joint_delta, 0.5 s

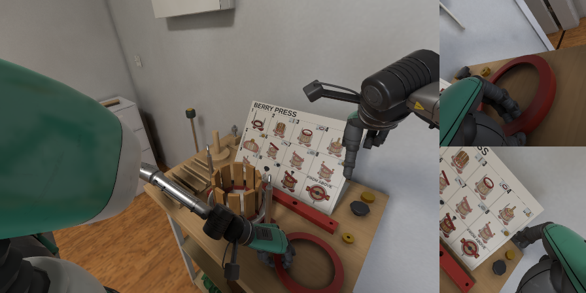R joints 133 64 -100 106 -97 76 -136, 559 -262 293, 0 0 -100, 100 -1 0, 96, tips 15 -12 123, 23 106 124, 6 106 125, -10 40 66, -21 39 60. L joints 95 18 -108 110 34 -38 59, 412 -163 17, 10 -18 -98, -47 86 -21, 13, tips 15 -32 123, 23 -60 125, 7 -61 125, -10 -40 60, -21 -40 54. Torso joints 177. Base. Camera 119 -205 580, 71 44 -54, 47 -88 -10

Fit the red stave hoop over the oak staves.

R501500501501500502500500t500500500i500500500m500500500r500500500l500500501 L570509538560565431531487t503476491i498514495m499513494r500499497l500499498 B500500500
